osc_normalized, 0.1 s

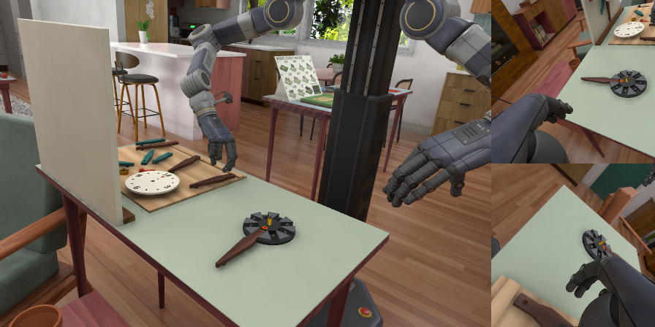R 364 -167 846, 5 0 -100, 7 100 1, 43, tips 15 18 125, 24 75 125, 6 76 125, -10 40 66, -22 39 60. L 419 369 985, -16 -20 -97, -77 64 0, 96, tips 15 12 123, 21 -106 124, 4 -106 125, -13 -107 122, -28 -104 102. Base. Camera 1006 496 1217, -70 -62 -37, -68 73 6

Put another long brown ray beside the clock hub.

[-0.010, -0.016, -0.044, -0.001, 0.001, -0.005, 0.10, 0.000, 0.000, 0.000, 0.000, 0.000, 0.000, 0.000, 0.000, 0.000, 0.000, 0.000, 0.000, 0.000, 0.000, 0.000, 0.000, 0.000, 0.000, 0.000, 0.000, 0.000, -1.00, 0.000, 0.000, 0.000, 0.000, 0.000, 0.000, 0.000, 0.000, 0.000, 0.000, 0.000, 0.000, 0.000, 0.000, 0.000, 0.000, 0.000, 0.000]
